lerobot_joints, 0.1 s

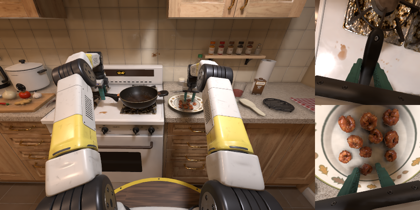R joints 2 61 -3 46 -9 52 5, 879 -218 22, 34 -4 -94, 10 99 0, 42. L joints 19 56 12 41 -20 73 -96, 799 373 84, 16 5 -99, 99 5 16, 29. Camera -43 2 516, 86 1 -51, 1 -100 0
{"right_j1.pos": 2.0, "right_j2.pos": 60.8, "right_j3.pos": -3.1, "right_j4.pos": 46.4, "right_j5.pos": -8.8, "right_j6.pos": 52.0, "right_j7.pos": 5.2, "right_grip.pos": 38, "left_j1.pos": 18.5, "left_j2.pos": 55.9, "left_j3.pos": 11.5, "left_j4.pos": 40.6, "left_j5.pos": -20.2, "left_j6.pos": 72.8, "left_j7.pos": -96.5, "left_grip.pos": 26}

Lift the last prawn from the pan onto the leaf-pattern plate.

{"right_j1.pos": 1.9, "right_j2.pos": 60.1, "right_j3.pos": -3.1, "right_j4.pos": 46.2, "right_j5.pos": -8.7, "right_j6.pos": 52.9, "right_j7.pos": 5.2, "right_grip.pos": 38, "left_j1.pos": 18.5, "left_j2.pos": 55.9, "left_j3.pos": 11.5, "left_j4.pos": 40.5, "left_j5.pos": -20.1, "left_j6.pos": 73.0, "left_j7.pos": -96.5, "left_grip.pos": 59}
